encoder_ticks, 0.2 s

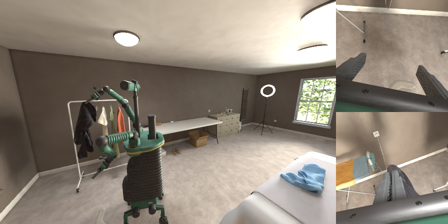R joints 27 26 97 52 113 -81 34, 577 -32 825, 82 9 -57, 12 -99 0, 4. L joints 49 75 34 140 0 -66 131, 455 216 114, 71 0 -71, 0 -100 0, 109. Torso joints 726. Base. Camera -103 1362 916, -17 -97 -17, -98 18 -2
2354,2339,3149,2641,3331,1121,2434,4,2606,2902,2432,3645,2047,1299,3535,109,726,0,0,2048

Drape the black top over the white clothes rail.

2367,2331,3158,2651,3334,1123,2440,4,2610,2902,2429,3651,2040,1293,3536,109,726,40,-3,2015
